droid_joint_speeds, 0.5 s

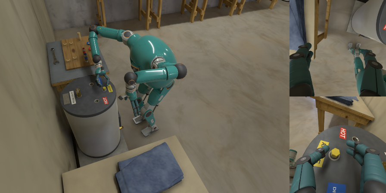R joints 100 77 -93 127 114 -6 31, 438 -24 852, 16 86 -48, 95 -1 30, 43, tips 0 -30 145, 12 30 146, -12 30 146. L joints 28 127 5 99 -55 90 -72, 424 428 1029, 0 0 -100, 0 -100 0, 126, tips 0 75 145, 12 -74 147, -12 -74 147. Torso joints 379. Base. Camera 813 1166 2001, -38 -57 -73, -85 52 3

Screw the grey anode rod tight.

[0.60, -0.16, -0.31, 0.01, -0.80, -0.47, -0.75, 0.66, 0.000, 0.000, 0.000, 0.000, 0.000, 0.000, 0.000, 0.000, 0.000, -0.02, 0.00, 0.00, 0.00, 0.00, -0.01, 0.00, 0.00, 0.000, 0.000, 0.000, 0.000, 0.000, 0.000, 0.000, 0.000, 0.000, 0.003, 0.000, 0.000, 0.000]
